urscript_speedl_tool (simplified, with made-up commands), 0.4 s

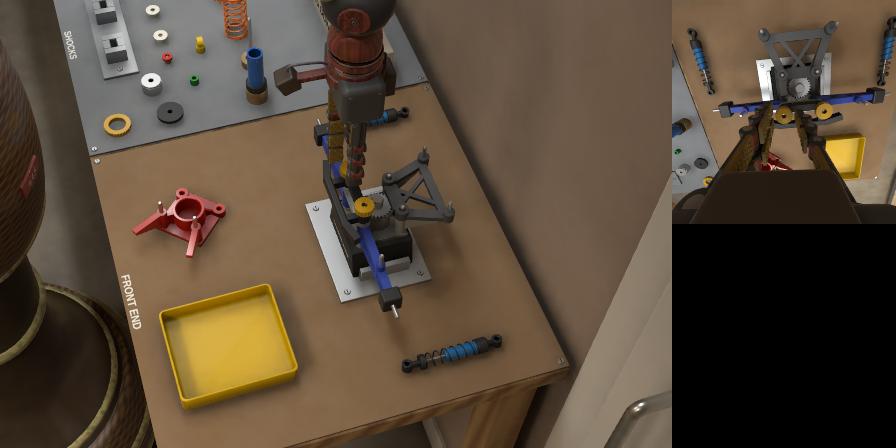R 42 1039 835, 0 100 0, 25 0 -97, 31. Camera 1191, 2 82 58, 100 -2 0

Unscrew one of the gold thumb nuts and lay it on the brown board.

speedl(in_tool([0.000, 0.000, -0.001, 0.02, 0.01, 2.02]), a=5)
rq_move(195)
